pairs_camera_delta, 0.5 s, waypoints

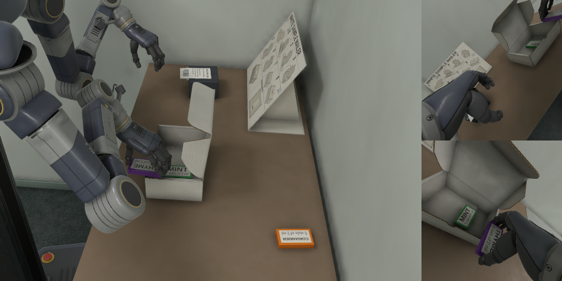R -172 62 1177, -5 79 62, 99 12 -7, 86, tips 15 -3 125, 21 97 125, 4 99 125, -13 98 122, -28 95 107. L -212 -254 1476, 12 82 56, -89 -16 42, 62, tips 15 -8 124, 24 -85 125, 6 -85 125, -9 -41 66, -21 -39 60. Base. Camera 895, 4 -78 -62

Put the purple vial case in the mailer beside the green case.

R: position x=+8 y=-88 z=+111 rotation rx=+0.5 ry=-3.9 rz=-3.6 grip=-15 thumb thumb_x=+0 thumb_y=+14 thumb_z=+2 index index_x=+0 index_y=-9 index_z=+1 middle middle_x=+0 middle_y=-1 middle_z=+0 ring ring_x=+1 ring_y=-4 ring_z=+1 little little_x=+1 little_y=+1 little_z=+0 | L: position x=+0 y=+0 z=+0 grip=+1 thumb thumb_x=+0 thumb_y=+0 thumb_z=+0 middle middle_x=+0 middle_y=+0 middle_z=+0 ring ring_x=+0 ring_y=+0 ring_z=+0 little little_x=+0 little_y=+0 little_z=+0 | base forward=+0 left=+0 turn_left=+0.0
